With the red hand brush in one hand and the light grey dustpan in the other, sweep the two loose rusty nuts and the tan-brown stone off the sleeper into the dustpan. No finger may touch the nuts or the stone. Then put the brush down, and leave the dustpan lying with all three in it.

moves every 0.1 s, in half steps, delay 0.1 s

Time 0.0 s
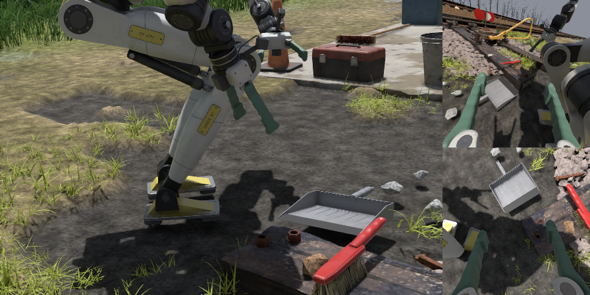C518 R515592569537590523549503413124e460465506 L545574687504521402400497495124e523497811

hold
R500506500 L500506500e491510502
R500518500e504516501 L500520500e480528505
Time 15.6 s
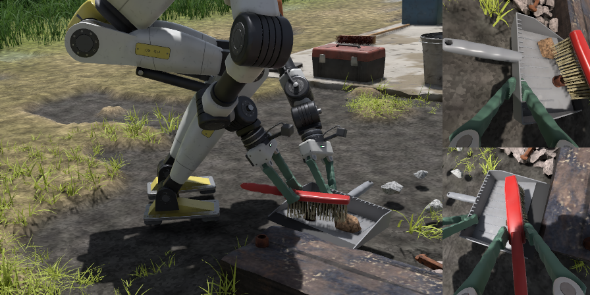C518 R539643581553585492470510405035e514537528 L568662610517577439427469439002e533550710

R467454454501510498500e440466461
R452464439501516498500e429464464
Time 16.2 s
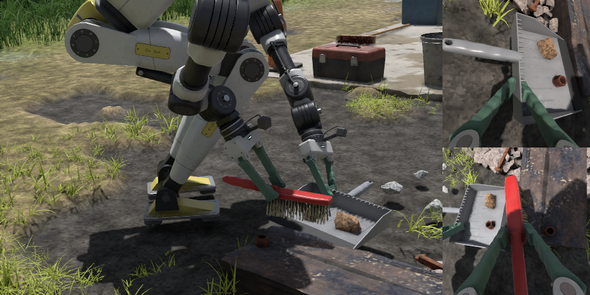C518 R523635561551585484454511412035e495527518 L568662610517577439427469439002e533550710

R427492418500526500500e431456486
R435494426500522500500e444462491
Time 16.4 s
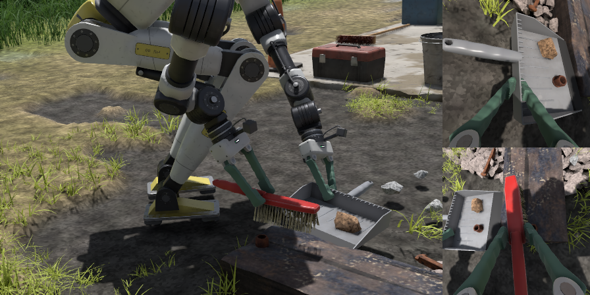C518 R515634552549584478445511417035e487522516 L568662610517578439427469439002e533550710

R444494439498520499500
R460496456498514499500
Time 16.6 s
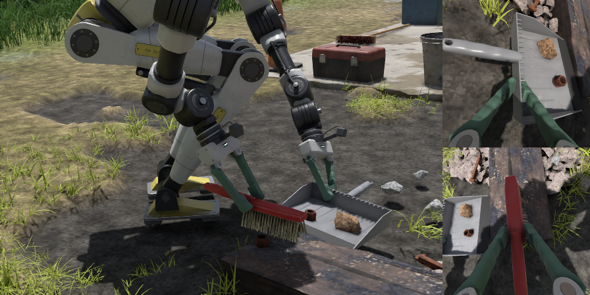C518 R507634543547584474437511423035e480516514 L568662610517578439427469439002e533550710

R476498473500508500500
R489498487500504500500
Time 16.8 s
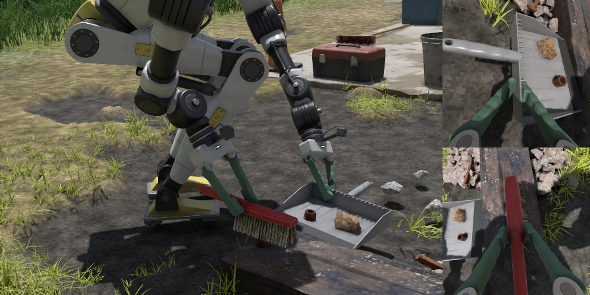C518 R504633540546584472435511425035e479515514 L568662610517578439427469439002e533550710

R497498497
hold
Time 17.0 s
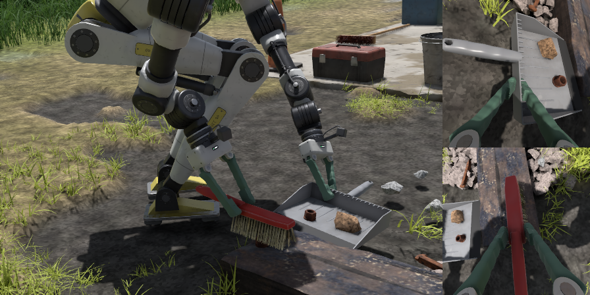C518 R503633539546584472434511426035e479515513 L568662610517577439427469439002e533550710

R500500500498500499500
hold
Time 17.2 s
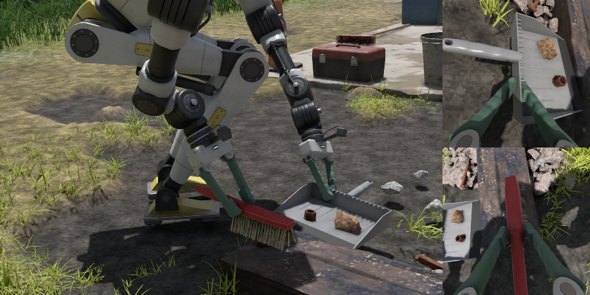C518 R503633540546584472434511426035e479515513 L568662610517577439427469439002e533550710

hold
R500506500
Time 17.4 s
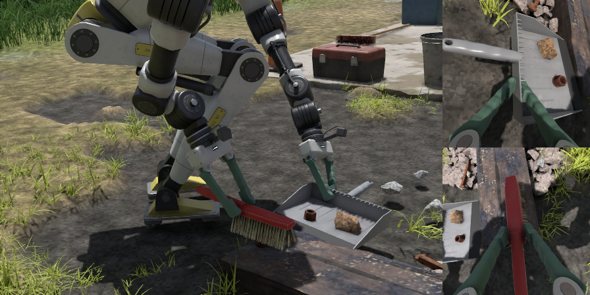C518 R503633539546584471434510426035e479515514 L568662610517577439427469439002e533550710

R498516499
R498530499
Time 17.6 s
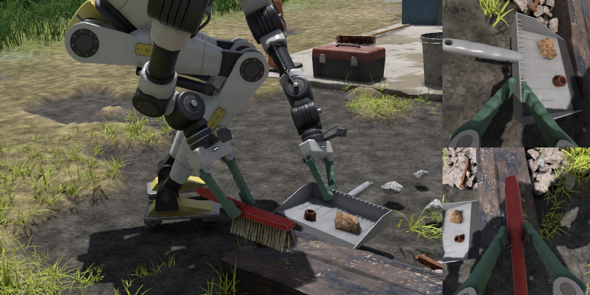C518 R503635539546584471434511426035e479516514 L568662610517577439427469439002e533550710

R499542498
R500544500
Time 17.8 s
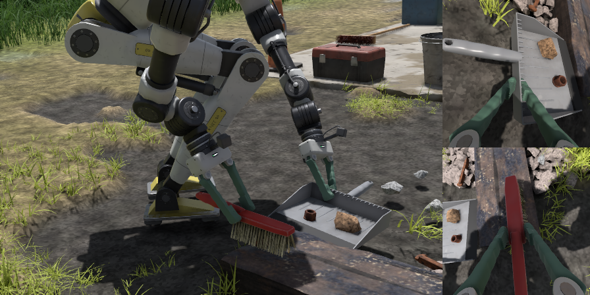C518 R503639539546584472434511425035e478517515 L568662610517577439427469439002e533550710

R502540507499502502500
R514528518
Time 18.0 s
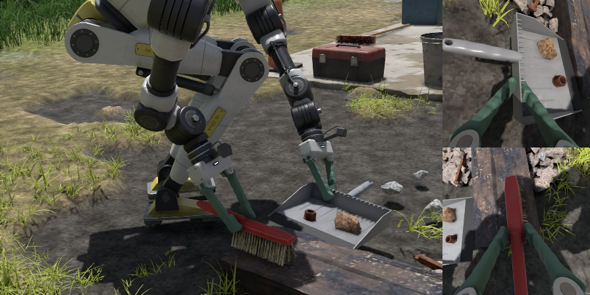C518 R504645540546584471434511426035e478521518 L568662610517577439427469439002e533550710

R525514530
R537504541
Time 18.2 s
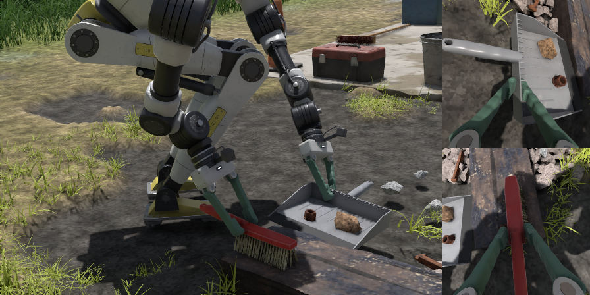C518 R505646542545584471434510426035e478522519 L568662610517577439427469439002e533550710

R545500547
R546500552
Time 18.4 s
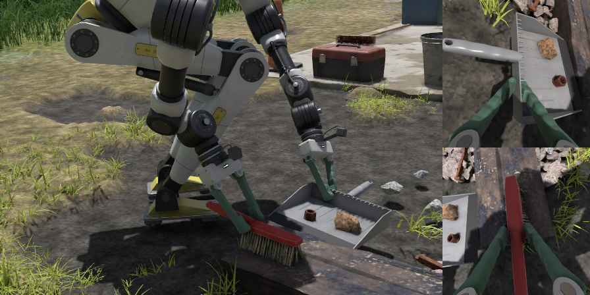C518 R510647547545584471433510426035e478525521 L568662610517577439427469439002e533550710

R545498554e515528521
R545498554
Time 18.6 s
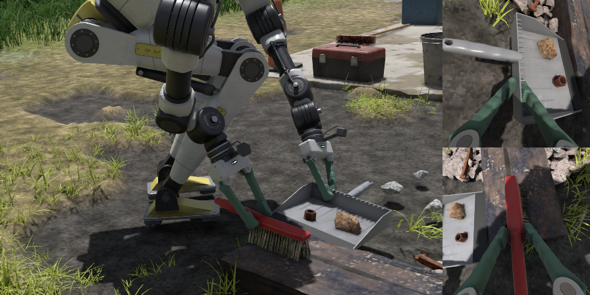C518 R515647552545584471433510426035e479528523 L568662610517577439427469439002e533550710

R547500554
R548500552
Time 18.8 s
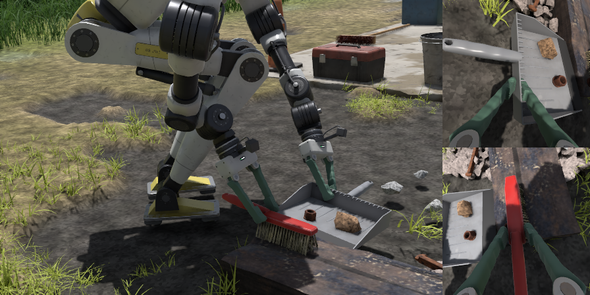C518 R521647560545584471433510426035e481532527 L568662610517578439427469439002e533550709

R548500552
R547502554
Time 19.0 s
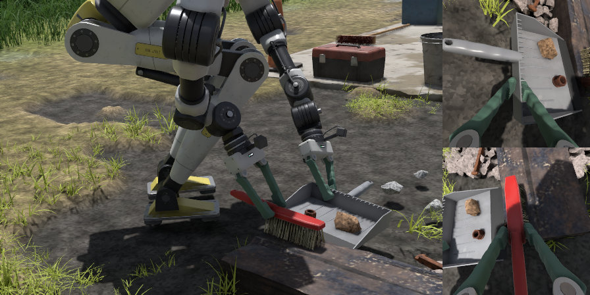C518 R527647565545584471433510426035e482536531 L568662610517578439427469439002e533550709

R546504552
R544508551
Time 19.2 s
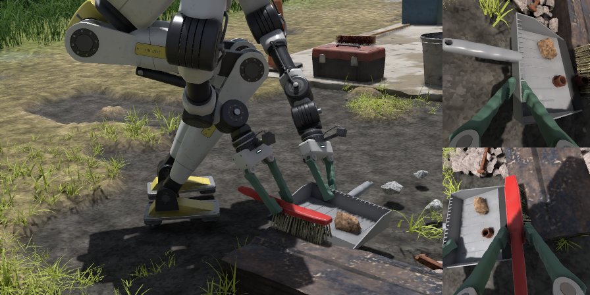C518 R532647571545584470433510426035e484540535 L568662610517578439427469439002e533550709

R542510551
R535502540
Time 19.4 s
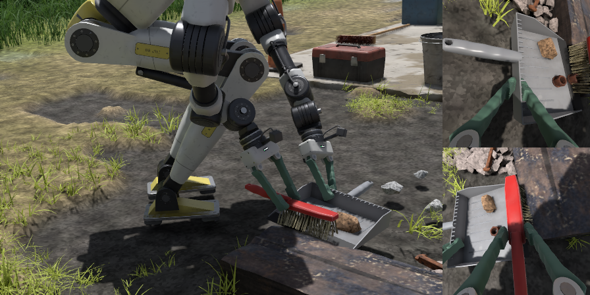C518 R535648575545584471433510426035e484541537 L568662610517578439427469439002e533550709

R522488525
R509468506501498498500
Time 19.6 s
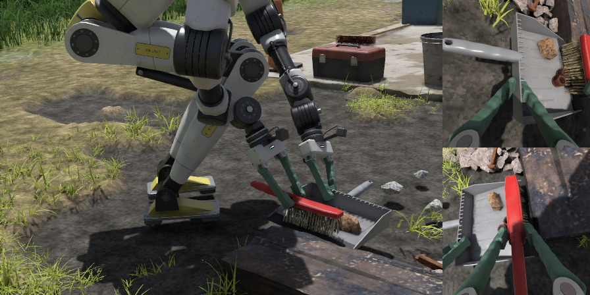C518 R539648579545585471433510426035e486544541 L568662610518577439427469439002e533550709

R494454490
R480450468e463468469
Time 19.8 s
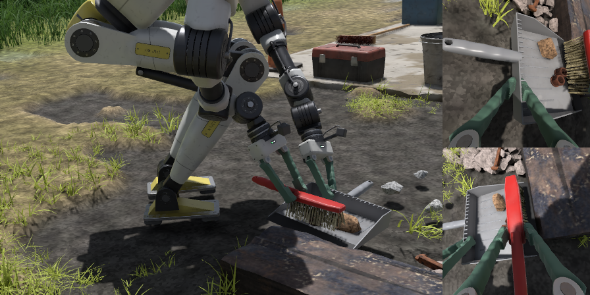C518 R539644579545585472434510426035e486544540 L568662610517577439427469439002e533550709

R473454447e448454461
R466466427e466442443
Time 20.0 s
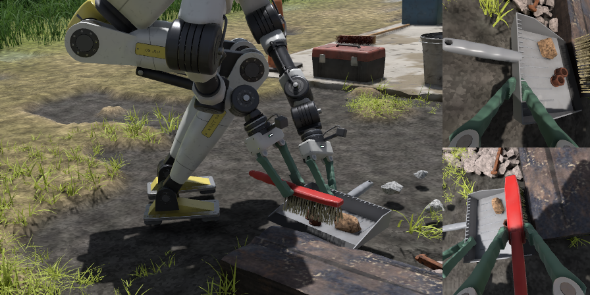C518 R537638575545585472434510426035e483541537 L568662610518577439427469439002e533550710

R461480415
R459488406
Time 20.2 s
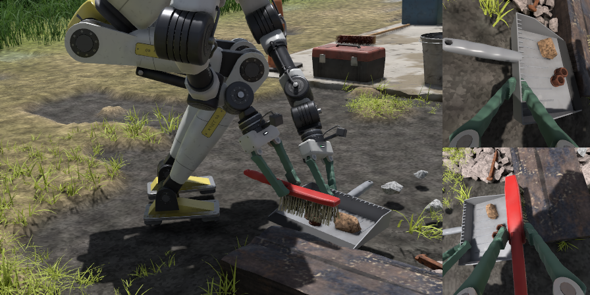C518 R532635564545584472434510426035e478530526 L568662610517577439427469439002e533550710

R459492406
R461494413
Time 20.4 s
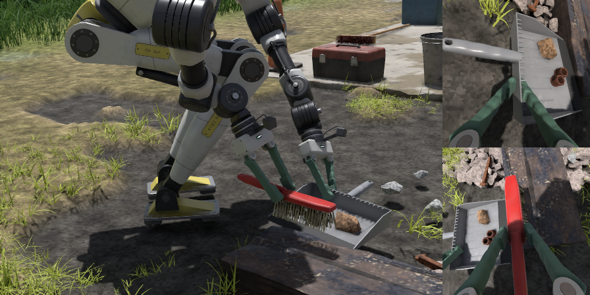C518 R527634554546584472434511426035e479523519 L568662610518577439427469439002e533550710

R469494425
R477494448
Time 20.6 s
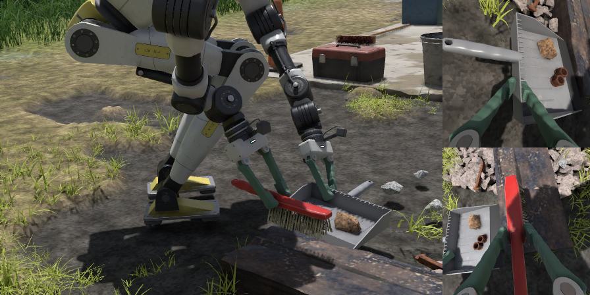C518 R523634545546584472434511425035e481517514 L568662610517577439427469439002e533550710

R486496467
R494498484
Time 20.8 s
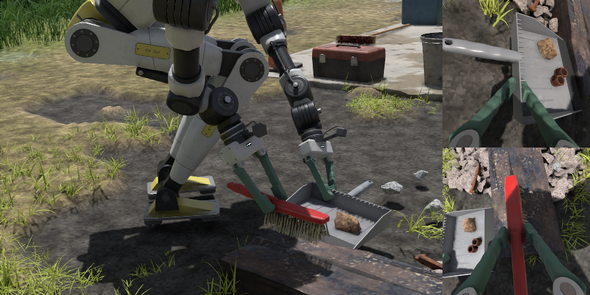C518 R522633542546584472434511425035e481515513 L568662610517577439427469439002e533550710

hold
R498498499
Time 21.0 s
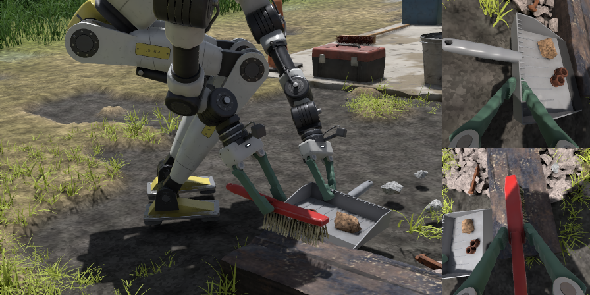C518 R522633541546584472434511426035e481514512 L568662610518577439427469439002e533550710

hold
R499500502 L487494486
R500506500 L491494489
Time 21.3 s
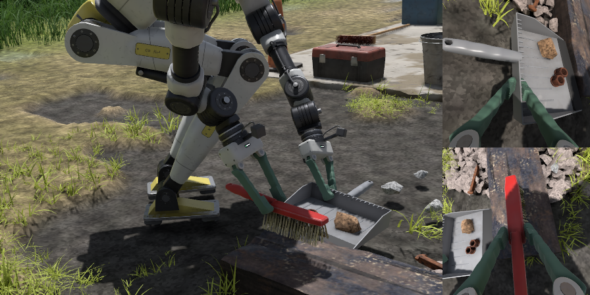C518 R521633541545584472434510426035e481514512 L568662610517577439427469439002e533550710

R500514500 L495494496495502505500
R500526500 L504494507
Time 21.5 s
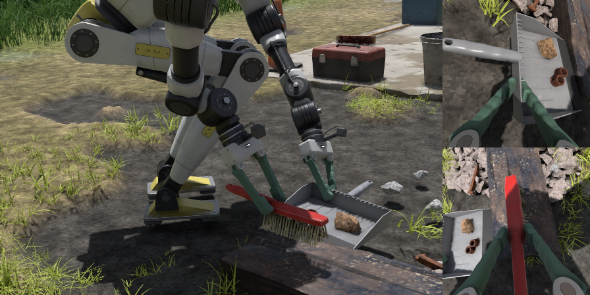C518 R521635541545584472434510426035e481515513 L568662610517577439427469440002e533550710

R500534500 L513494520493502504500
R500538500 L526498534493500504500
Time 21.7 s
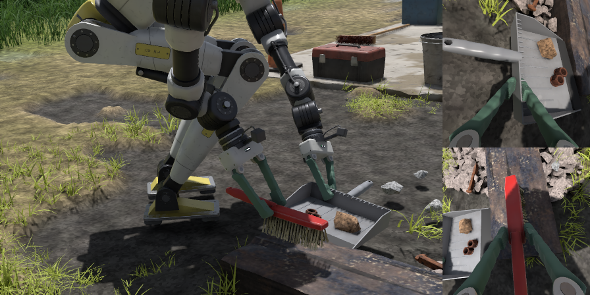C518 R521638541546584472434511426035e481517514 L568662611515577438427467440002e535550712

R500538500 L525502544491498504500
R500532500e507520512 L522506548489498501500
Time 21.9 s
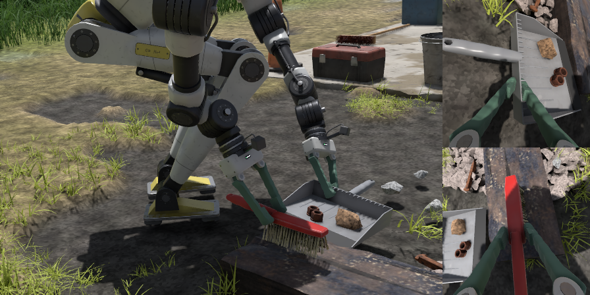C518 R521642541546584472434511425035e480520516 L571662615514576437427465441002e537550716

R500522500e506514508 L517510552488496499500
R499512502 L512514547490494497500
